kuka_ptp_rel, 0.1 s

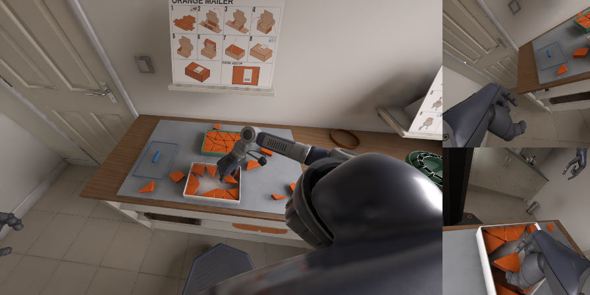R joints 72 62 -101 93 98 -72 -80, 377 -213 58, 0 0 -100, -13 99 0, 25, tips 14 18 124, 14 72 125, 6 45 63, -10 42 56, -22 42 51. L joints 104 85 -77 117 89 -66 3, 382 380 264, 0 0 -100, -99 17 0, 21, tips 15 -22 124, 15 -72 125, 6 -43 74, -10 -40 66, -21 -39 59. Torso joints 662. Base. Head -27 50. Camera 101 -35 669, 57 -30 -77, -46 -89 0

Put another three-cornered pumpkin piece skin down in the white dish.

R: PTP_REL {A1 0.01, A2 -0.35, A3 -0.25, A4 -0.34, A5 -0.26, A6 0.20, A7 -0.32}
R: GRIP(10.6)
L: GRIP(20.8)
